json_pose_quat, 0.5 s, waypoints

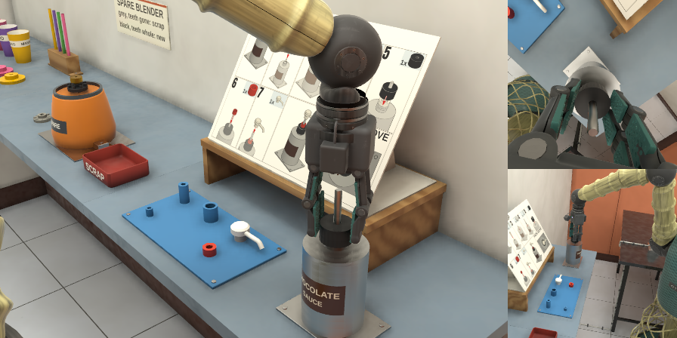R 462 -537 172, 0 0 -100, -18 -98 0, 44. Camera -241 -538 599, 88 14 -45, 15 -99 -2
{"arm": {"position": [0.462, -0.537, 0.172], "rotation": [0.002, 0.996, -0.089, 0.002], "gripper": 0.044}}

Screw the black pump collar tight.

{"arm": {"position": [0.463, -0.537, 0.172], "rotation": [0.002, 0.999, -0.048, 0.002], "gripper": 0.058}}
